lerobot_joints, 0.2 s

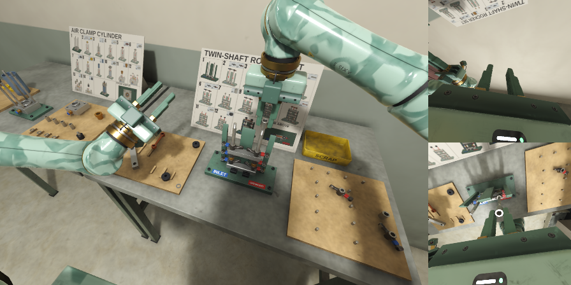R joints 96 6 -73 75 135 -135 -57, 509 0 237, 0 -1 -100, -8 -100 1, 16. L joints 94 74 -123 127 -60 -68 132, 497 250 277, 83 -42 37, 20 84 50, 30. Torso joints 336. Base. Camera 144 22 523, 66 19 -72, 27 -96 0
{"right_j1.pos": 96.2, "right_j2.pos": 5.8, "right_j3.pos": -73.4, "right_j4.pos": 74.6, "right_j5.pos": 134.8, "right_j6.pos": -134.7, "right_j7.pos": -57.2, "right_grip.pos": 15, "left_j1.pos": 93.9, "left_j2.pos": 74.4, "left_j3.pos": -122.8, "left_j4.pos": 126.7, "left_j5.pos": -59.9, "left_j6.pos": -68.0, "left_j7.pos": 132.3, "left_grip.pos": 27, "t1.pos": 335.9, "forward.pos": 0.0, "left.pos": 0.0, "turn_left.pos": 0.0}

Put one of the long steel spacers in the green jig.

{"right_j1.pos": 94.3, "right_j2.pos": 6.1, "right_j3.pos": -73.2, "right_j4.pos": 75.4, "right_j5.pos": 132.5, "right_j6.pos": -133.8, "right_j7.pos": -57.8, "right_grip.pos": 11, "left_j1.pos": 93.9, "left_j2.pos": 74.4, "left_j3.pos": -122.8, "left_j4.pos": 126.7, "left_j5.pos": -59.9, "left_j6.pos": -68.0, "left_j7.pos": 132.3, "left_grip.pos": 27, "t1.pos": 335.9, "forward.pos": 0.0, "left.pos": 0.0, "turn_left.pos": 0.0}
